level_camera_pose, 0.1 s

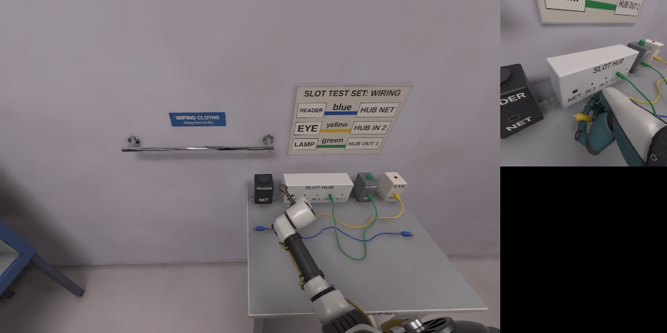R 169 671 552, -32 86 39, 77 0 64, 2, tips 19 34 106, 18 57 108, 6 45 62, -10 42 56, -22 41 51. Base. Camera 706, 0 62 78, 100 0 0
R542668388468586539577500564002t500500500i500500500m500500500r500500500l500500500 B500500500

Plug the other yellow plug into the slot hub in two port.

R554667388478586545591500542000t501513493i503487492r499501500l500501500
